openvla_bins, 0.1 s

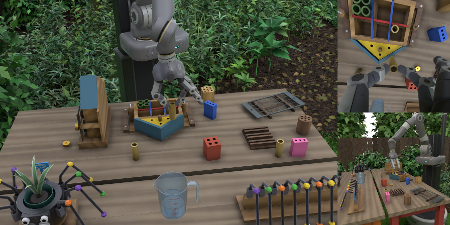R 12 -40 1318, 11 82 56, 97 -20 11, 18, tips 0 -22 175, 30 104 172, 0 20 177, -30 104 173. Base. Camera 863, -4 -83 -56

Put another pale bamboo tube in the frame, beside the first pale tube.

129 120 140 127 132 131 6 128 128 128 128 127 128 128 128 128 128 127 129 128 128 128
